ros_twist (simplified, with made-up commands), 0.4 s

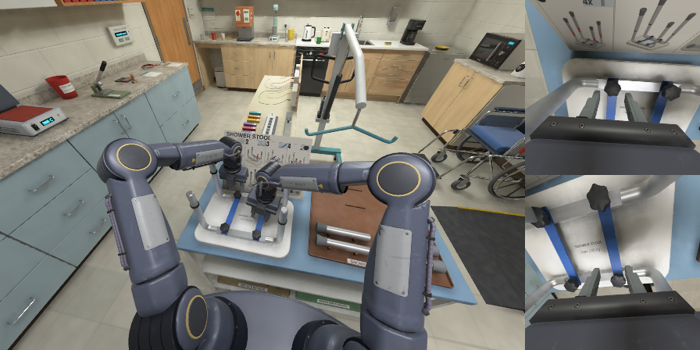R 420 90 120, -4 14 -99, -15 -98 -13, 45. L 541 220 118, 0 0 -100, -5 -100 0, 45. Base. Camera 53 15 728, 69 12 -71, 18 -98 0

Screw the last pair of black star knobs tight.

right_twist: {linear: {x: 0.197, y: -0.001, z: -0.002}, angular: {x: -0.07, y: -0.09, z: 0.53}}
right_gripper: {position: 0.045}
left_twist: {linear: {x: -0.148, y: 0.018, z: 0.035}, angular: {x: -0.18, y: -0.13, z: 0.26}}
left_gripper: {position: 0.045}
cmd_vel: {linear: {x: 0.000, y: 0.000}, angular: {z: 0.000}}
